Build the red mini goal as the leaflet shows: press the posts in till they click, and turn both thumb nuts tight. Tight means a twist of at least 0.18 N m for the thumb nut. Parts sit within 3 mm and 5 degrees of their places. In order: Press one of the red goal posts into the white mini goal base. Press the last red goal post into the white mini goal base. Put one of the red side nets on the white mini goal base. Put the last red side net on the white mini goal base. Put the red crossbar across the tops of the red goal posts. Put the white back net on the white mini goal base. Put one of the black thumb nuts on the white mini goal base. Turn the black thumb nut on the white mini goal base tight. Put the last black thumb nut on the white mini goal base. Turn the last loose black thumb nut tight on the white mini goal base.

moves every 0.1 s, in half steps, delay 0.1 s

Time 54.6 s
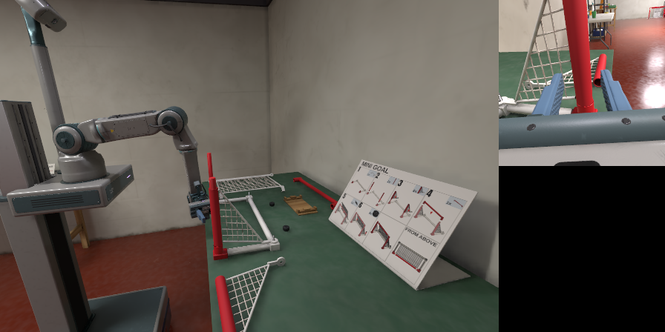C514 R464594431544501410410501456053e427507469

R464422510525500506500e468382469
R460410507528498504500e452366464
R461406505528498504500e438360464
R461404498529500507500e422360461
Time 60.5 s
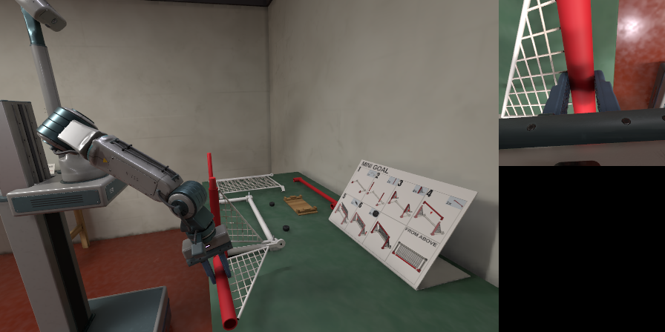C514 R479604372525597506406526476028e389508390

R499384502
R500386500
R500386500
R500384500
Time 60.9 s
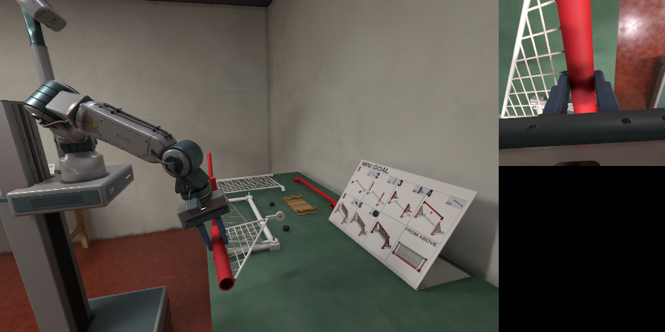C514 R479580372525597506406526476028e385493391

R500384500e486452512
R500386500
R500388500
R500390500
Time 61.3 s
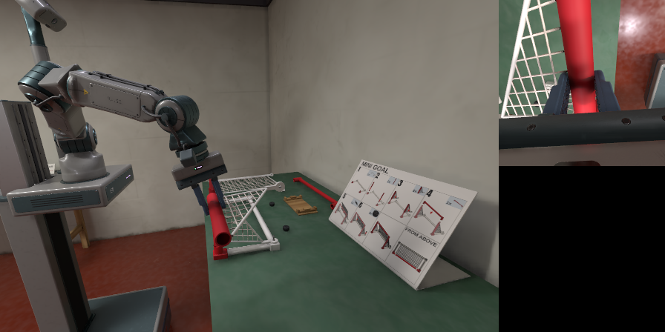C514 R479556372525597506406526476028e382482394

R501398503
R502424501
R500450500
R500478500
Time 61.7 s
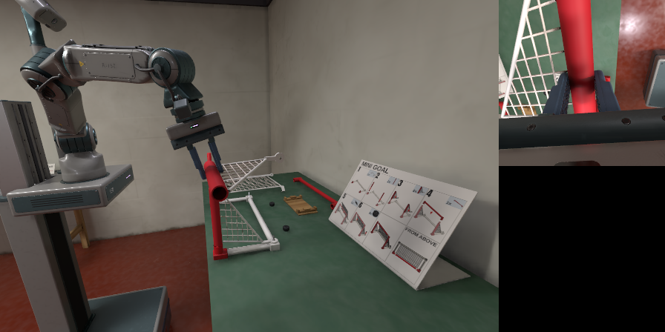C514 R479536372525597506406526476028e382475398

R500492500
hold
R500500500
B500500501
B500500511
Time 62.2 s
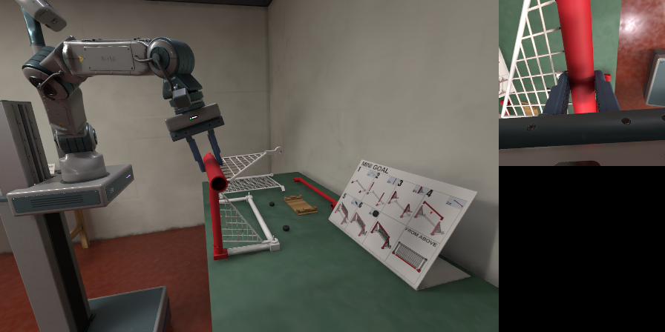C514 R479533372525597506406526476028e382474399

B500500529
R501500503 B500500548
R502500505 B500500557
B500500553
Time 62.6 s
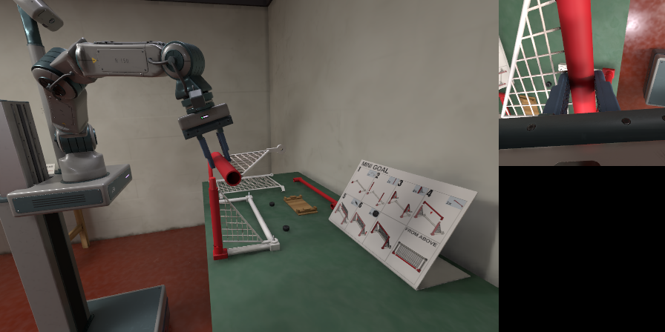C514 R483533379525597508408526472028e386474403

B500500538
B500500518
R499498497 B501500507
R497498496 B503500510
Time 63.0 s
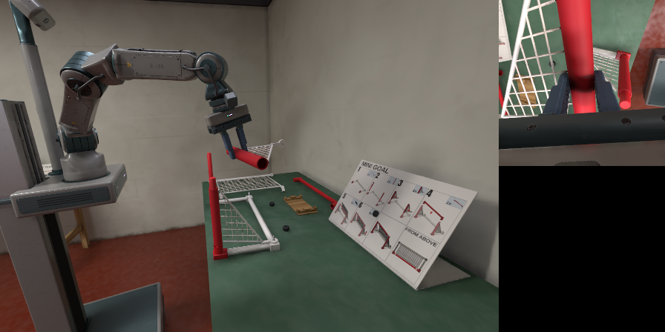C514 R494533404523597511412526459028e393474412

B505500521
R503500504 B506500534
R503500504 B508500544
R501500503 B510500553
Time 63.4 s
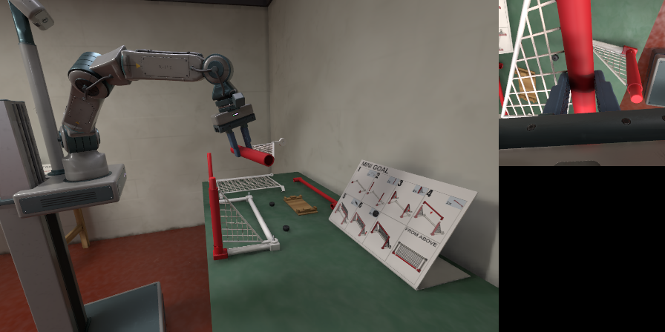C514 R498533412523597512415526455028e397474416

B511501559
R501500503 B512501566
B514501572
R499500502 B515501577
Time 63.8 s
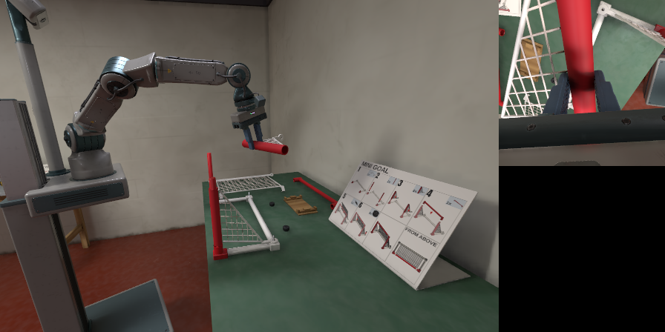C514 R508533445521597516423526442028e407474432

R500500503 B515501582
R500498503500498500500 B516501585
R498498501 B516502587
B517502587
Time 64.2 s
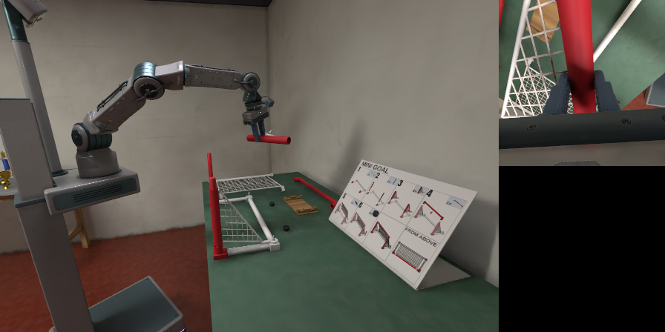C514 R512533491516597520439526425028e418474456

B516502587
B516502583
B515501581
B515501576
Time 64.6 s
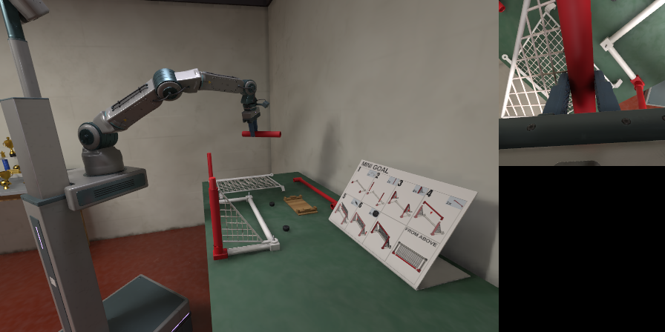C514 R505533542511597523459526412028e422474484

B514501571
B513501566
B511501559
R502498498 B510501551
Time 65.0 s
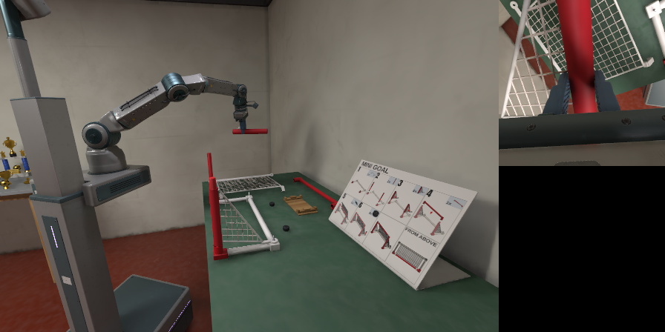C514 R490533582506597525478526406028e421474508

B508501542
R502500498 B506501532
B504501523
R502498496 B503501513
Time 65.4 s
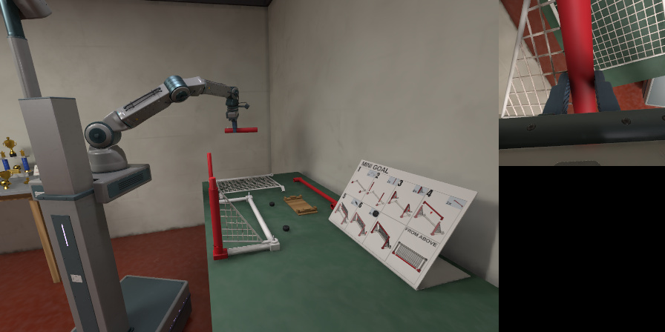C514 R477533604503597525490526404028e418474522

R502498496500502500500
hold
hold
hold
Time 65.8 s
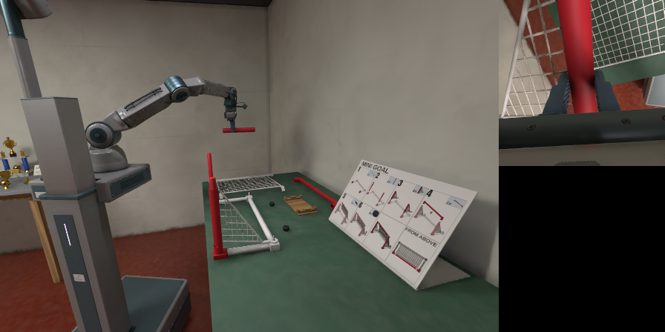C514 R474533607502597525492526404028e417474525

hold
R496492492500506496500 B500500500
R489486482498512490500
R477484467495518484500
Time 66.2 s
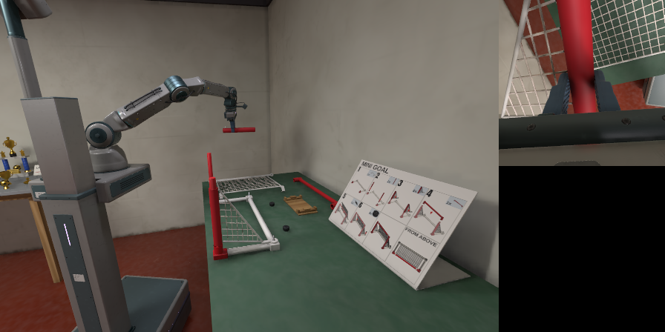C514 R474533607503597525491526404028e416473524

R468488455493522482500
R464492447491526480500
R462494443489528478500
R460496441489530478500
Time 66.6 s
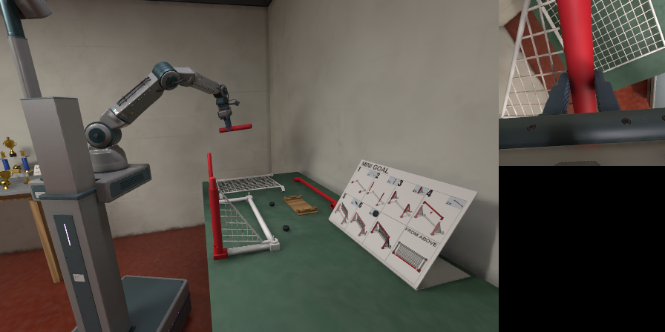C514 R469530599519596520479523405028e408458516

R460498441487530478500
R460498441485528481500
R460498441485528480500
R458498441485530482500
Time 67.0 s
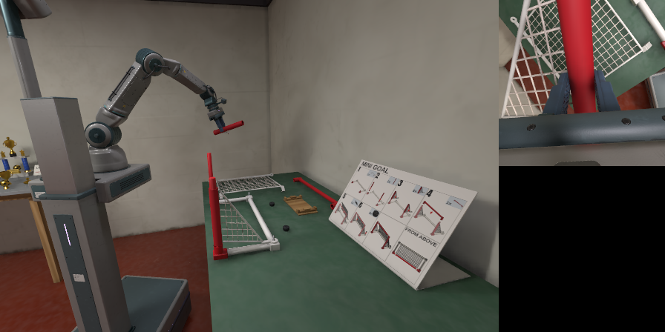C514 R460530587536593506463520409028e393444515

R458500439483530483500e450472508
R458500441481528483500
R458502439481528485500
R456500439481530485500
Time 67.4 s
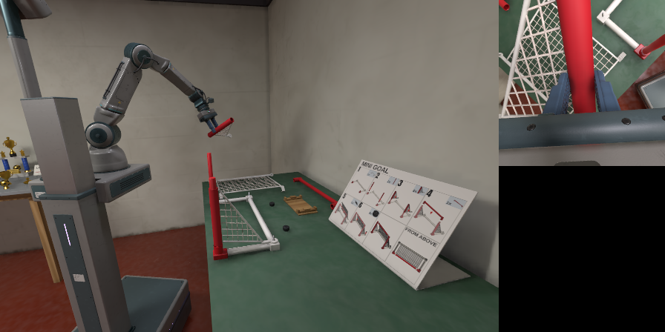C514 R452530575547587487447516417028e381438517

R456502439480530487500
R456502441478530489500
R456504441478528489500
R454504440478528489500
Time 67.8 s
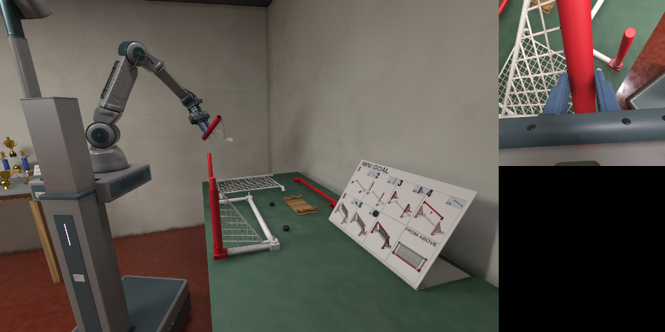C514 R442530562550579465432511427028e375435519

R452504440478530491500
R452504440476530493500
R454508442476530493500
R456510445478528495500e519512517
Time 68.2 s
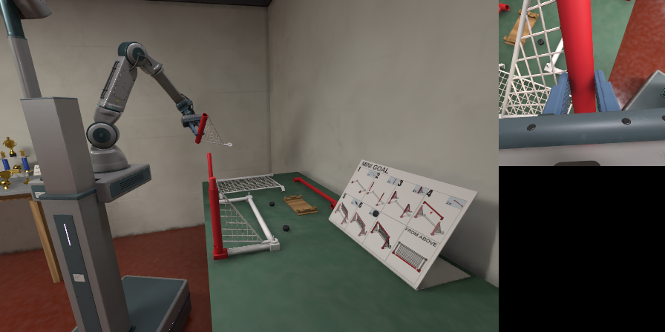C514 R433531550546568443419506441028e373435522

R458512453480524497500e523514515
R471514465484518499500e521514515
R481512479488512498500
R490508490494508498500
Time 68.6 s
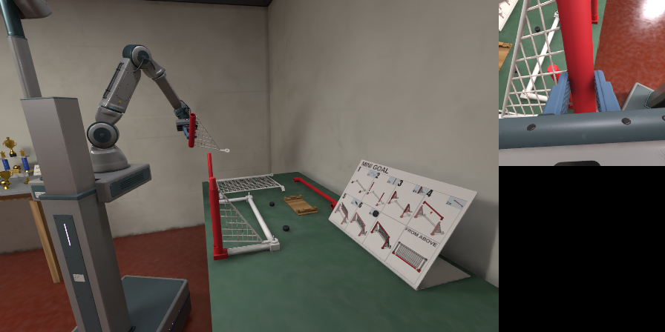C514 R425533540537558427411501455028e376437526

hold
R500500500
hold
R502500500
R510500498494500498500
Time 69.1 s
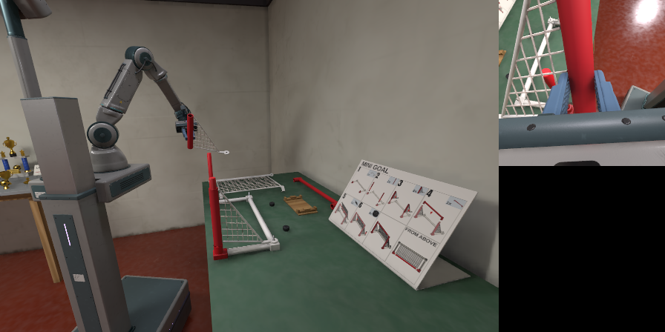C514 R423534539535556425409501458028e378438527

R520498493488498494500
R534498491480498489500
R544496486471498485500
R551496484467498485500
